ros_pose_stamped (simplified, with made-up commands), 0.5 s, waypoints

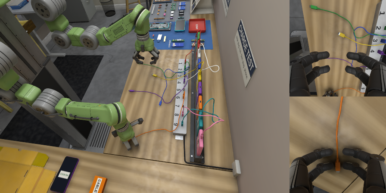R 481 -233 0, 4 3 -100, 56 -83 0, 20, tips 18 -18 130, 18 18 131, -18 18 130, -18 -18 131. L 520 153 157, 0 0 -100, 100 -2 0, 36, tips 18 26 131, 18 -26 131, -18 -26 131, -18 26 131. Base. Camera 706 -532 756, -21 59 -78, 98 17 -14
right_pose: {position: {x: 0.4805, y: -0.2333, z: 0.0000}, orientation: {x: -0.955, y: -0.295, z: -0.023, w: 0.008}}
right_gripper: {position: 0.0196}
right_thumb: {thumb_x: 0.0183, thumb_y: -0.0176, thumb_z: 0.1304}
right_index: {index_x: 0.0184, index_y: 0.0180, index_z: 0.1308}
right_middle: {middle_x: -0.0184, middle_y: 0.0178, middle_z: 0.1303}
right_ring: {ring_x: -0.0184, ring_y: -0.0181, ring_z: 0.1306}
left_pose: {position: {x: 0.5205, y: 0.1527, z: 0.1567}, orientation: {x: -0.713, y: -0.701, z: -0.001, w: 0.000}}
left_gripper: {position: 0.0359}
left_thumb: {thumb_x: 0.0183, thumb_y: 0.0261, thumb_z: 0.1308}
left_index: {index_x: 0.0184, index_y: -0.0257, index_z: 0.1307}
left_middle: {middle_x: -0.0184, middle_y: -0.0256, middle_z: 0.1308}
left_ring: {ring_x: -0.0184, ring_y: 0.0259, ring_z: 0.1310}
base: {forward: 0.0000, left: 0.0000, turn_left: 0.000}

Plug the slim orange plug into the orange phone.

right_pose: {position: {x: 0.4806, y: -0.2335, z: -0.0050}, orientation: {x: -0.955, y: -0.295, z: -0.025, w: 0.007}}
right_gripper: {position: 0.0028}
right_thumb: {thumb_x: 0.0183, thumb_y: -0.0105, thumb_z: 0.1304}
right_index: {index_x: 0.0184, index_y: 0.0083, index_z: 0.1308}
right_middle: {middle_x: -0.0184, middle_y: 0.0104, middle_z: 0.1309}
right_ring: {ring_x: -0.0184, ring_y: -0.0095, ring_z: 0.1308}
left_pose: {position: {x: 0.5205, y: 0.1529, z: 0.1567}, orientation: {x: -0.713, y: -0.701, z: -0.001, w: 0.000}}
left_gripper: {position: 0.0356}
left_thumb: {thumb_x: 0.0183, thumb_y: 0.0264, thumb_z: 0.1308}
left_index: {index_x: 0.0184, index_y: -0.0258, index_z: 0.1312}
left_middle: {middle_x: -0.0184, middle_y: -0.0259, middle_z: 0.1314}
left_ring: {ring_x: -0.0184, ring_y: 0.0260, ring_z: 0.1315}
base: {forward: 0.0000, left: 0.0001, turn_left: 0.000}
